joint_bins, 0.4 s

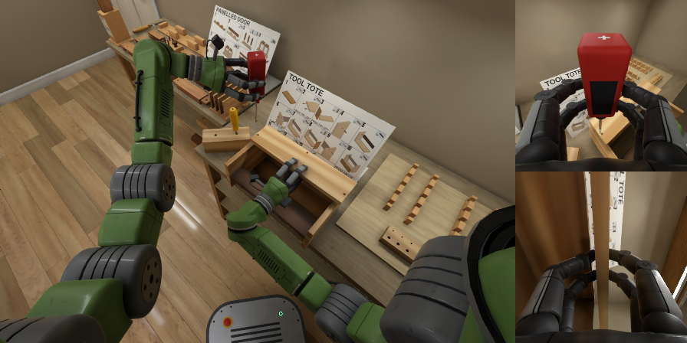R joints -38 -24 41 71 -56 -107 126, 496 -192 958, 64 -77 0, 0 0 100, 9, tips 18 -11 145, 18 13 146, -18 13 146, -18 -11 146. L joints -4 39 31 44 109 -116 63, 652 -81 1164, 0 -94 -34, -100 0 0, 35, tips 19 25 146, 18 -25 145, -18 -25 144, -18 26 146. Torso joints 725. Base. Camera 105 -10 1560, 55 -7 -83, -13 -99 0

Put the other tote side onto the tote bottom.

129 128 128 128 128 129 128 0 128 128 128 128 128 128 128 128 128 128 128 128 128 127 129 129 128 128 129 40 128 128 128 128 128 127 128 128 128 128 128 128 128 128 128 128
